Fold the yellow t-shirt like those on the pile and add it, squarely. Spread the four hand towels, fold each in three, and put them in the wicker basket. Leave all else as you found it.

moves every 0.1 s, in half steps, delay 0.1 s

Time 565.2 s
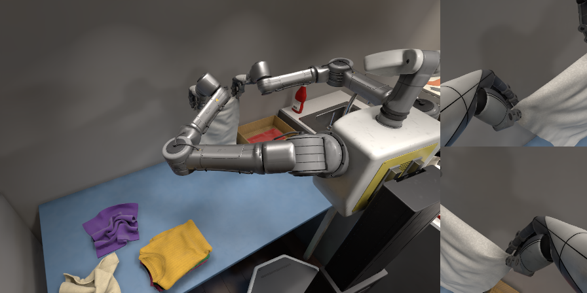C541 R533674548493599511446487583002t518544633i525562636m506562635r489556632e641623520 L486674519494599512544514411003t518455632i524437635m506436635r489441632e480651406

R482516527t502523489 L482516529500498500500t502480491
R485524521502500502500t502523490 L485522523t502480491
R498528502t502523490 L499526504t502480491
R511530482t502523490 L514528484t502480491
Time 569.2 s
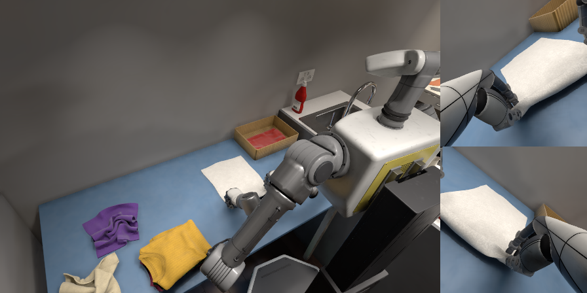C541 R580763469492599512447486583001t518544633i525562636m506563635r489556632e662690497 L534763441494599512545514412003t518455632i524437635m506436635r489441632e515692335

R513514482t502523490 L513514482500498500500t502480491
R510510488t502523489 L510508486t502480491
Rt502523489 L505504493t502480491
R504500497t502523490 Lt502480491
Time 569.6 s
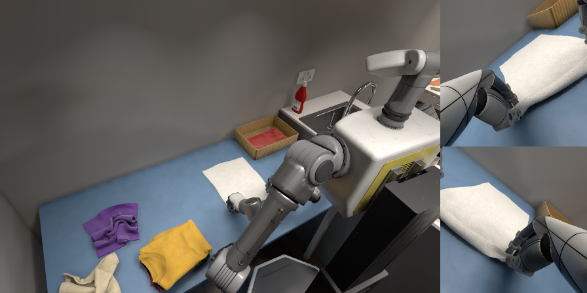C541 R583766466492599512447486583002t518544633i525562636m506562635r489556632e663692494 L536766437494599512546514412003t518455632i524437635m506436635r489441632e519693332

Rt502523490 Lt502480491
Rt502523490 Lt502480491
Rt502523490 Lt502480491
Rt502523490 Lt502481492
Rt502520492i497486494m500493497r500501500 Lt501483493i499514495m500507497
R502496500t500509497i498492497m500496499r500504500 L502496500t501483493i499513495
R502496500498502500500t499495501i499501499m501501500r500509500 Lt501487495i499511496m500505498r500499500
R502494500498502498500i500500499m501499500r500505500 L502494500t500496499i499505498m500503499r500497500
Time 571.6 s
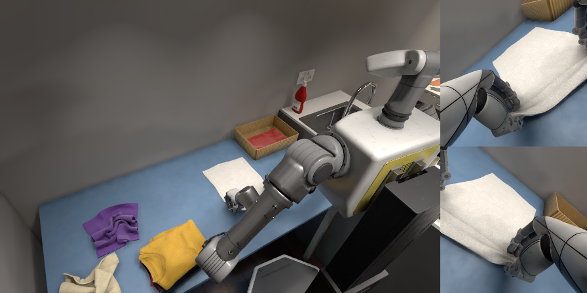C541 R581764468504600495446507584022t515531634i525570635m506569635r489570631e662687499 L536764440503600495544494410024t515469634i525429635m507429635r489428631e510691342

R492504503484496490500t499491500i500509500m500510500r500510500 L510502515483506493500t499509500i500491500m500491500r500491500
R496510499491498495500t499491500i500509500m500509500r500509500e488492504 L513510506489504496500i500492500m500492500r500492500
R502510489 L513510494t499505500
R511504482500500500500 L514504486
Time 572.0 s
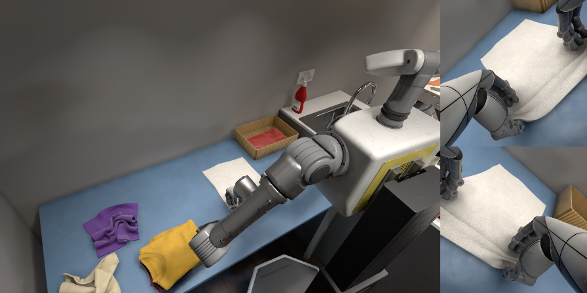C541 R579766469512598483445520581039t514523634i525578635m506578635r489579631e660684501 L537766443508598482539480410040t514477634i525421635m507421635r489421631e506692351

R516500473500498500500 L516500475500502500500t500501500
R519498469500496500500 L519498469
R523498466500496500500 L523500466500504500500
R525500464500496500500e505508495 L525500466e503494477
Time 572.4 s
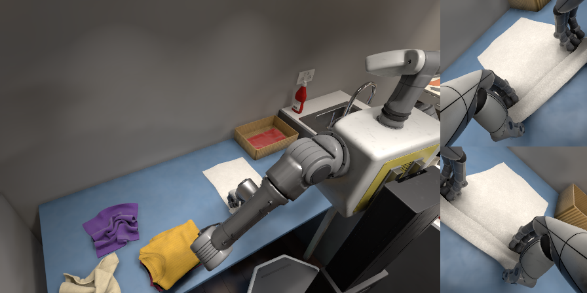C541 R581766464512598483444521580044t514521634i525581635m506581635r489581631e661686499 L540766439508598481538479410044t514479634i525419635m507419635r489419631e507692348

R524500462500496500500e503506495 L525500464500504500500
R524498462500496500500 L523498464500504500500
R526498457500494500500 L524498462500504500500
R527500455500494500500 L528498457500504500500
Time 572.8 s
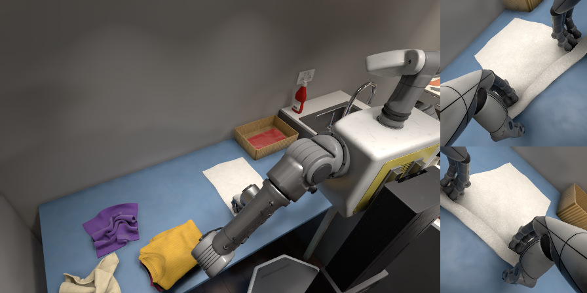C541 R586766456512598484441520578044t514521634i525581635m506581635r489581631e662688498 L545766431507598481535480409044t514479634i525419635m507419635r489419631e508690343

R527500455500494500500e504512489 L528500459500506500500
R526500459500494500500e501508492 L525500464500506500500
R521500468498494498500 L520500471500504500500
R515498477498494498500i500499500 L513498480500504500500
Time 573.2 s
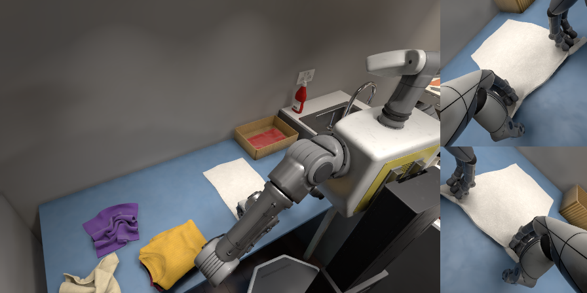C541 R591766447513598485438520576044t514521634i525581635m506581635r489581631e664691495 L550766423507598481532480407044t514479634i525419635m507419635r489419631e511689336

R510486488502494502500 L506486489502506500500
R506468499505492503500 L499468496504506501500
R501456508505494505500 L492456501507506503500
R498454512505496505500e497478521 L487454506509504503500
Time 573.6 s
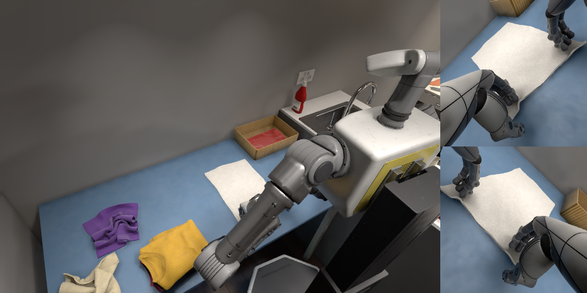C541 R593763445513598486434519573044t514521634i525580635m506581635r489581631e664691496 L551764420506598482529481406044t514479634i525419635m507419635r489419631e510686333

R494464523507500507500e495478521 L480462515509500503500
R487474534509502507500 L474472526509498503500
R486484539507504505500 L473482533509496503500e484494515
R487490534505504505500 L478492530509496503500e490498516
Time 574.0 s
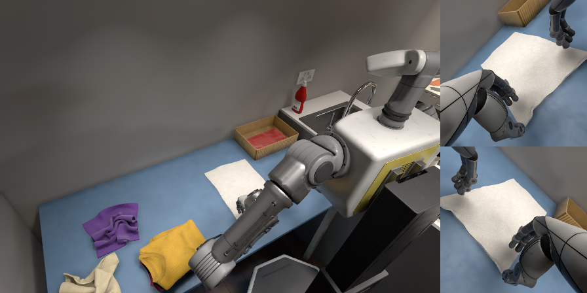C541 R591756450508599491433512573044t514521634i525580635m506581635r489581631e664687500 L547756424503599488528488405044t514479634i525419635m507419635r489419631e507682333

R491496522503504504500 L487496520e496502511
R497498509502502502500 L497496507502498502500
L502498500
hold
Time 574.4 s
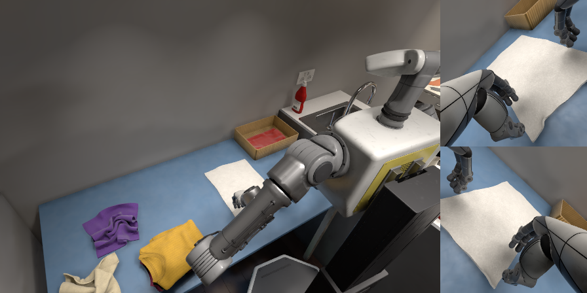C541 R589755455506600493434509575044t514521634i525580635m506581635r489581631e664685501 L543755429502600492530492405044t514479634i525419635m507419635r489419631e506683334

hold
L502498500
hold
hold
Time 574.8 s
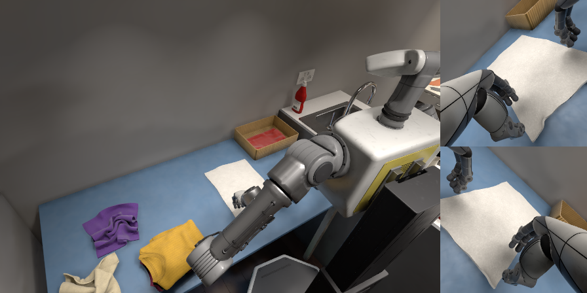C541 R589755455506600493434509575044t514521634i525580635m506581635r489581631e664685501 L543755429502600492530492405044t514479634i525419635m507419635r489419631e506683335

hold
R501512496505506503500i500501500r500501500 L503512495504496501500r500499500
R503526491509512507500t500499500m500501500 L503526493511490502500t500501500i500499500m500499500
R504538487512516510500 L505538491515486504500
R506544489512518510500e500540460 L504544489513484506500
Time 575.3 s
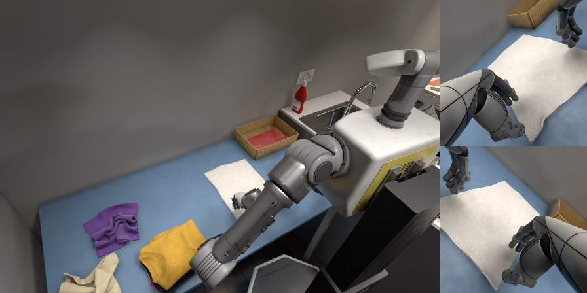C541 R589758454504600496437505578044t514521634i525581635m506581635r489582631e664688498 L543758429502600496534495406044t514479634i525419635m507419635r489418631e509684332

R507544491509518507500 L505544491509486505500
R503536495505514503500 L503536495507488503500
R504526497502510502500 L502524500e520514499
R502514498 L504516499500496502500e509508503
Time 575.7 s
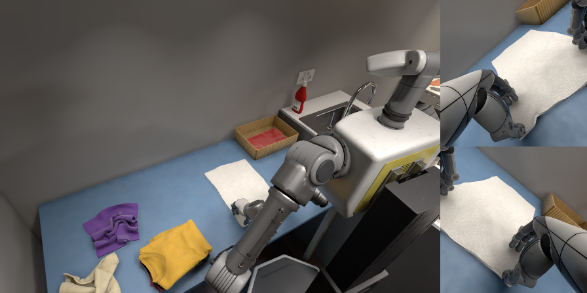C541 R589766453499600502447497585046t513520634i525581635m506582635r489582631e665696490 L543766427499600503543503410046t514480634i525418635m507418635r489418631e519690327

R502506498
hold
hold
hold
R502502500 L502500498
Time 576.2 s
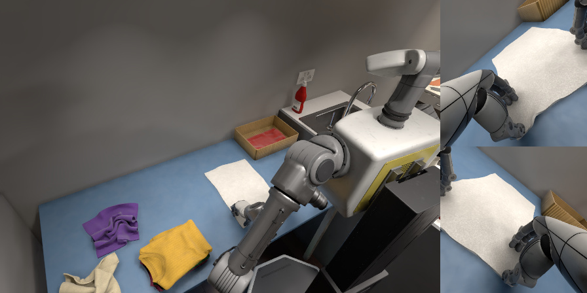C541 R589768453498600503449497586045t513520634i525581635m506582635r489582631e665697489 L544768427498600503545503411046t514480634i525418635m507418635r489418631e521691328

Rt500500499 L502502498
R504504499 L502502500
L502502500
R502504500
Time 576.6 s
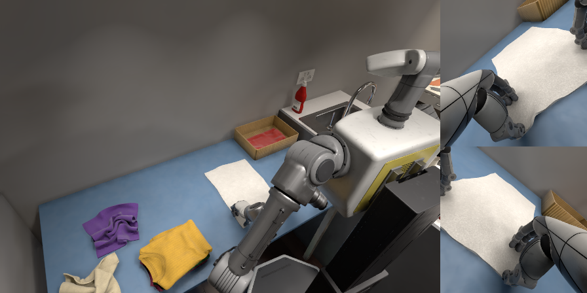C541 R589769453498600503449497586046t514520633i525581635m506582635r489582631e665697488 L544769427498600503545503411046t514480634i525418635m507418635r489418631e521691328

Rt500501500i500498500m500498500r500498500 L502504500t500498500i500502500m500502500r500502500
R502502502t500504500m500499500r500497500 Lt500495500m500501500r500504500
R501504504t501514498i500493499m500496499r500495500 L500502502t501487498i499507499m500504499r500506500
Rt502523496i499488498m500494499r500496500 Lt502478495i499511498m500506498
R501504504t502525494i499486497m500493498r500496500 L499504504502500500500t502474493i499514497m500508498r500504500
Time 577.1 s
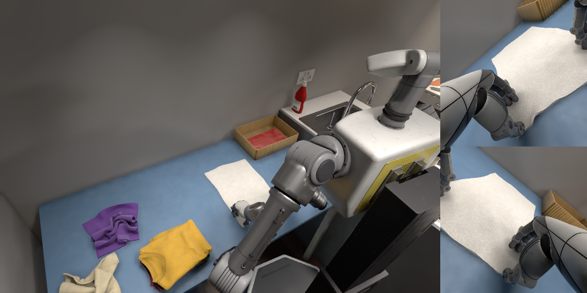C541 R589769453498600503449497586036t515526633i525578635m506579635r489578631e665697489 L543769428498600503544503410036t515473633i524422635m507421635r489423631e521691328

R501504504t501518496i499488498m500493499r500496500 Lt501481495i499512498m500507499r500504500
Rt500511497i499490498m500493499r500494500 L500500502t500489497i500509498m500506500r500505500
R500502502t499506499m500494500r500494500 L502500502t499494499i500506499m500506500r500505500
Rt499505499i500493499m500494500r500494500 L500502502t499496499i500506499m500505500r500505500
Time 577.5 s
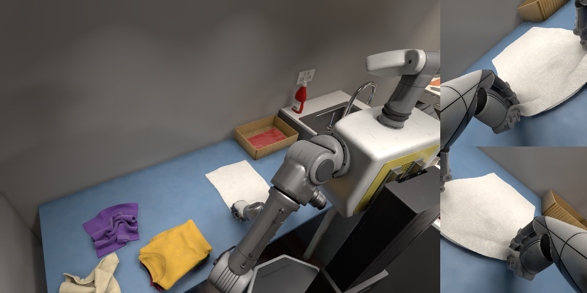C541 R588770454498600503449496586006t518546629i524566633m506571633r489572631e665697489 L543769428499600503545504411005t518453629i524434633m507430633r489428631e521691328

R500504502t499504499r500495500 L501502504t498498500i500505499r500504500
R500504502t499505499i500493499m500496500r500496500 L501504504t499498500m500503500r500504500
R500504502t499504499r500496500 L501504504t499498500r500504500
R501504504t499506498i499494498m500497500 Lt499496499i499505499m500502500
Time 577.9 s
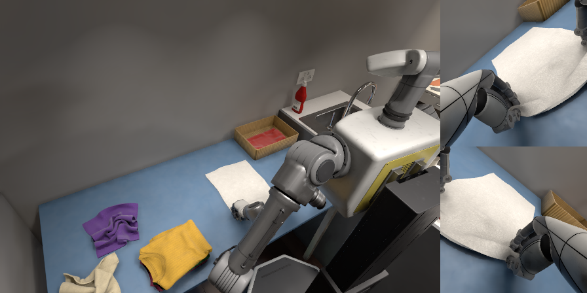C541 R588770455498600503449496586004t518545630i524564634m506567633r489566631e665697489 L543770429499600504544504411003t518454630i524436633m507434633r489433631e521692329

Rt500509497i499493498m500496500r500498500 L501502504t500491497i499508498m500503500
R499504504t500510496i499492497m500496499r500498500 L499504504t500490496i499508498m500503500r500501500
Rt500512496i499491497m500496499 L499504504t500489496i499509498m500503500r500501500
R501504504t500513495i499490497m500495499 L499502504t500488495i499509497m500503499r500502500
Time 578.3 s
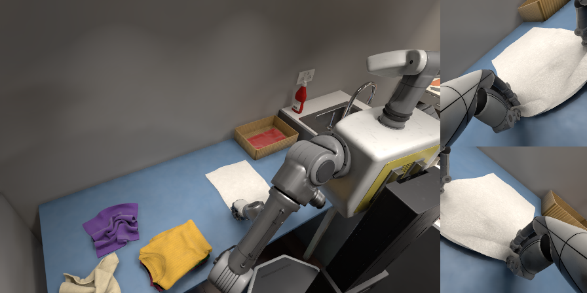C541 R588769455498600503449496586002t518545630i524563634m506565634r489563631e665697489 L542770430499600504544504411001t518454630i524437633m506436633r489436631e520692329

R501504504t500513495r500499500 Lt500487495
R499504504t500513495 L499504504t500487495i499510497m500504499r500502500
R499504504t501514494i499489496m500495498r500498500 L499504504t500487495
R499504504t501515494 L499504504t500486495
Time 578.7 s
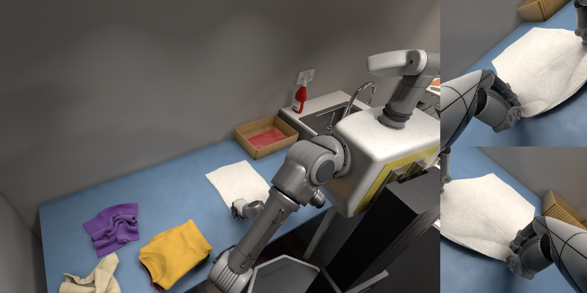C541 R587769456498600503449496586002t518545631i524562634m506564634r489561631e664696489 L542769431499600504544504411000t518454631i524438634m507437633r489438631e520692330

R501504504t501515494 Lt501485494i499510496m500504499r500501500
Rt501515494 Lt501485494i499511496
Rt501515494 L500504500t501485494m500505499r500501500
Rt501515494 Lt501485494r500501500
Rt501515494 Lt501485494i498511496
Rt501515494 Lt501484494m499505498r500501500
Rt501515494 Lt501484494i498512496
Rt501515494m500494498 Lt501484493r500501500
Rt501515494 Lt501484493m500506498
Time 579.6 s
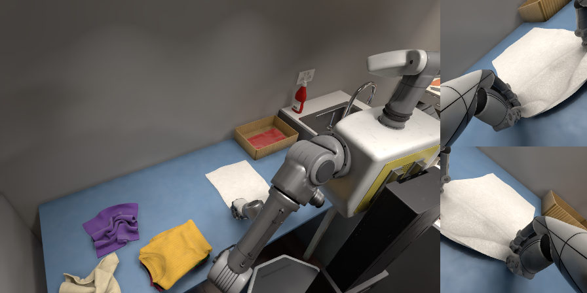C541 R587769456498600503449496586001t518545631i524562634m507564634r489560631e664696490 L542769431499600504544504411000t518454631i524437635m506438634r489440631e520692330

Rt501515494 Lt501484493r500501500
R502502502t501515494 L500502500t501484493
R500490502498500498500t501515494r500499500 L500492502498500498500t501483493i498513495
R501478504t501515494i499488496 L499480504496500499500t501483493
R497468509495500497500t501515494 L497468509494500499500t501483493
R496464513493500495500t501515494 L496464513493500497500t501483493m500506498r500501500
